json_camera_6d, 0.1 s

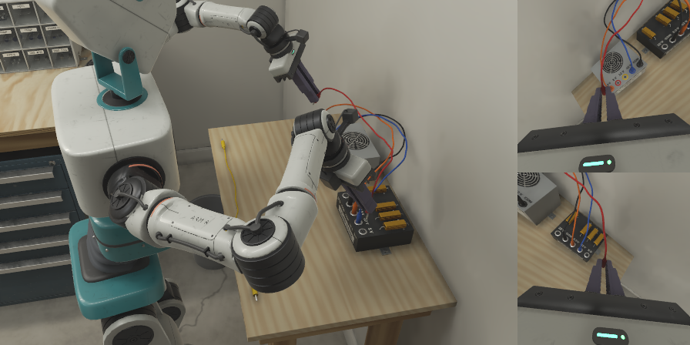R 230 67 1093, 50 56 65, 60 32 -74, 10. L 151 -210 1400, 55 60 58, -32 79 -52, 10. Base. Camera 954, -1 -76 -65
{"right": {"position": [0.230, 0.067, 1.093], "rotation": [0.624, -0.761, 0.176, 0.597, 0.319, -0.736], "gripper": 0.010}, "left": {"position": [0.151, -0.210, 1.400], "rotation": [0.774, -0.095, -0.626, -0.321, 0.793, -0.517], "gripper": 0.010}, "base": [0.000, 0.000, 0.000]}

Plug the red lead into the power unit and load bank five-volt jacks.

{"right": {"position": [0.226, 0.065, 1.110], "rotation": [0.634, -0.773, 0.025, 0.518, 0.400, -0.756], "gripper": 0.000}, "left": {"position": [0.152, -0.199, 1.398], "rotation": [0.761, -0.254, -0.597, -0.212, 0.773, -0.598], "gripper": 0.000}, "base": [0.000, 0.000, 0.000]}
